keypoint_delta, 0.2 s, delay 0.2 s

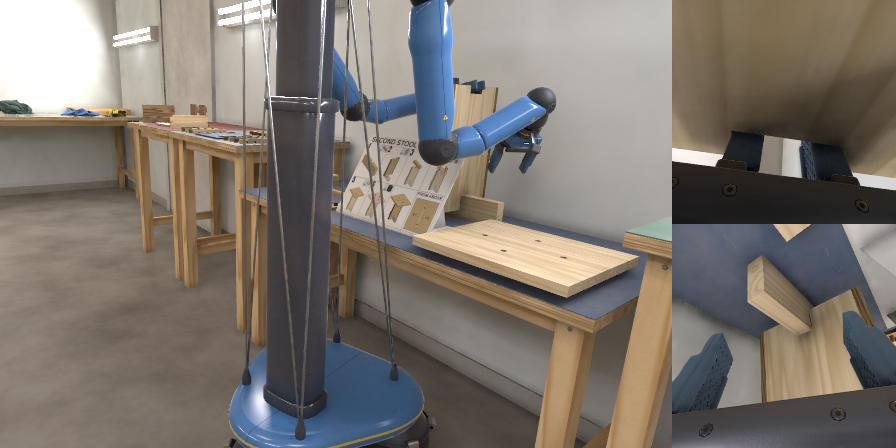R 518 182 1421, -11 86 50, -98 0 -21, 94. L 456 -55 1612, 61 -25 -75, 78 0 63, 31. Base. Camera 1089, 1 26 97, 100 -4 0

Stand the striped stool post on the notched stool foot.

R498499498501499501501499501 L495526502512500508489500490 B500500500
